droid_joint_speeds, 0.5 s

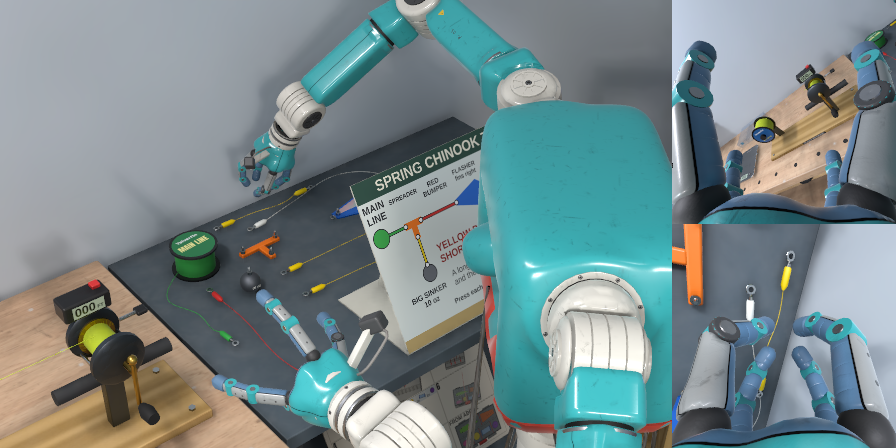R joints 83 84 -114 94 70 -34 122, 510 -541 95, 44 -17 -88, 13 -96 25, 26, tips 0 -20 123, 20 0 123, 0 20 123, -20 0 123. L joints 6 56 33 130 -75 56 -102, 394 322 431, 66 -75 -7, -74 -67 5, 126, tips 0 73 123, 73 0 123, 0 -73 123, -73 0 123. Torso joints 529. Base. Camera 278 1261 1258, 4 -82 -57, -100 -3 -3

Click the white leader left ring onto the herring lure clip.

[0.10, -0.07, -0.06, 0.00, 0.24, -0.18, 0.11, 0.79, 0.000, 0.000, 0.000, 0.000, 0.000, 0.000, 0.000, 0.000, 0.000, 0.000, 0.000, 0.000, 0.00, 0.00, 0.00, 0.00, 0.00, 0.00, 0.00, 0.00, 0.000, 0.000, 0.000, 0.000, 0.000, 0.000, 0.000, 0.000, 0.000, 0.000, 0.000, 0.000, -0.002, 0.000, 0.000, 0.000]
